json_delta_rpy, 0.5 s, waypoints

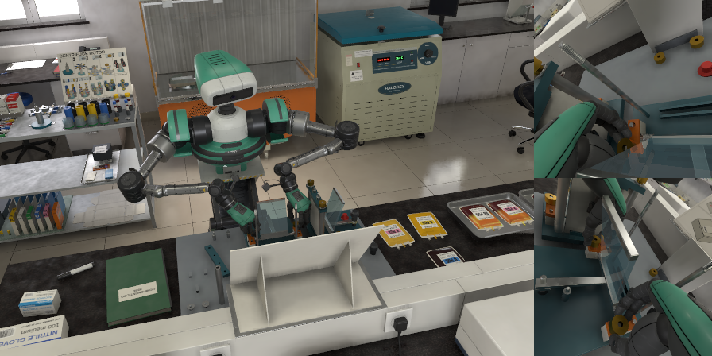R 417 8 85, -9 8 -99, 65 76 0, 24, tips 15 27 124, 24 66 125, 6 65 125, -10 40 66, -21 39 60. L 417 193 86, -8 -4 -100, -86 -49 9, 25, tips 15 -26 125, 24 -66 126, 6 -66 126, -9 -40 66, -21 -39 60. Base. Camera 1816 -171 1187, -84 15 -52, 21 98 -4

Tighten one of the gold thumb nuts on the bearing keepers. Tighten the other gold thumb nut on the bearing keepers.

{"right": {"position": {"x": -1.1, "y": 0.7, "z": -0.5}, "rotation": {"roll": 0.2, "pitch": 0.0, "yaw": -49.2}, "grip": 0.07, "thumb": {"thumb_x": 0.5, "thumb_y": 5.2, "thumb_z": -1.7}, "index": {"index_x": -0.1, "index_y": -1.0, "index_z": -0.1}, "middle": {"middle_x": 0.1, "middle_y": -0.4, "middle_z": -1.1}, "ring": {"ring_x": 0.0, "ring_y": 0.1, "ring_z": 0.3}, "little": {"little_x": 0.2, "little_y": 0.1, "little_z": 0.2}}, "left": {"position": {"x": -0.7, "y": 0.5, "z": -0.3}, "rotation": {"roll": 0.2, "pitch": -0.1, "yaw": -48.9}, "grip": 0.06, "thumb": {"thumb_x": 1.0, "thumb_y": -6.7, "thumb_z": -0.6}, "index": {"index_x": -0.5, "index_y": 1.1, "index_z": -0.7}, "middle": {"middle_x": 0.0, "middle_y": 1.7, "middle_z": -0.8}, "ring": {"ring_x": -0.2, "ring_y": 0.0, "ring_z": -1.2}, "little": {"little_x": 0.2, "little_y": 0.0, "little_z": 0.2}}, "base": {"forward": -0.2, "left": -0.1, "turn_left": 0.0}}
